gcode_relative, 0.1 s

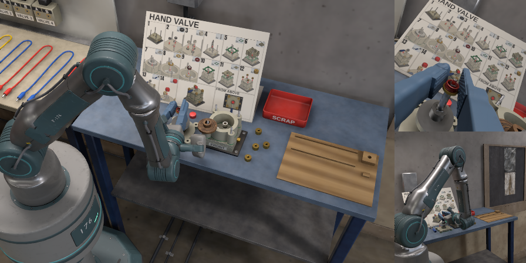R 346 365 114, -16 99 1, 97 16 18, 18. Base. Camera 730 -508 1055, -24 62 -75, 94 35 -1

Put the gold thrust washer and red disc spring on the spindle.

G91 G1 X-0.1 Y0.1 Z-1.4 A0.0 B0.0 C0.0 S13.5
